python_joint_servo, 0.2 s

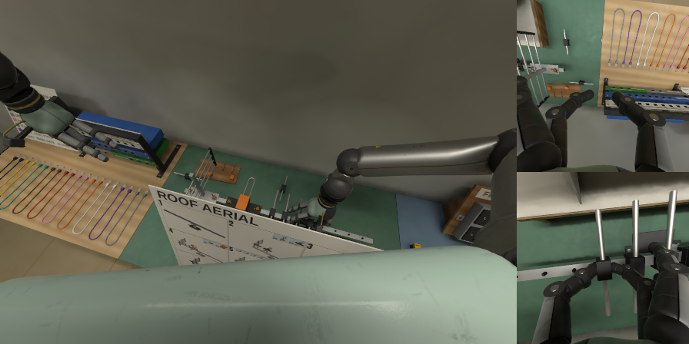R joints 73 52 -114 117 -58 -13 81, 320 -215 132, -16 13 -98, 37 93 7, 14, tips 0 -15 142, 23 79 145, 0 17 145, -23 87 141. L joints 128 63 -131 92 -83 16 5, 503 478 413, 0 0 -100, 33 94 0, 26, tips 0 23 144, 23 -102 129, 0 -21 147, -23 -102 129. Torso joints 935. Base. Camera 120 -3 847, 52 -4 -85, -7 -100 0
right.servo_j([1.281, 0.914, -1.993, 2.045, -1.008, -0.232, 1.410])
right.gripper.move(0.014)
right.move_thumb(0.000, -0.015, 0.142)
right.move_index(0.023, 0.079, 0.145)
right.move_middle(0.000, 0.017, 0.145)
right.move_ring(-0.023, 0.087, 0.141)
left.servo_j([2.240, 1.100, -2.291, 1.613, -1.453, 0.275, 0.084])
left.gripper.move(0.026)
left.move_thumb(0.000, 0.023, 0.144)
left.move_index(0.023, -0.102, 0.129)
left.move_middle(0.000, -0.021, 0.147)
left.move_ring(-0.023, -0.102, 0.129)
torso.move(0.935)
base.move(0.000, 0.000, 0.000)

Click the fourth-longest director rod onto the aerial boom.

right.servo_j([1.280, 0.912, -1.992, 2.053, -1.013, -0.236, 1.421])
right.gripper.move(0.000)
right.move_thumb(0.000, 0.015, 0.125)
right.move_middle(0.000, -0.031, 0.112)
right.move_ring(-0.023, 0.087, 0.142)
left.servo_j([2.243, 1.100, -2.290, 1.614, -1.456, 0.277, 0.083])
left.move_thumb(0.000, 0.022, 0.145)
left.move_index(0.023, -0.102, 0.130)
torso.move(0.934)
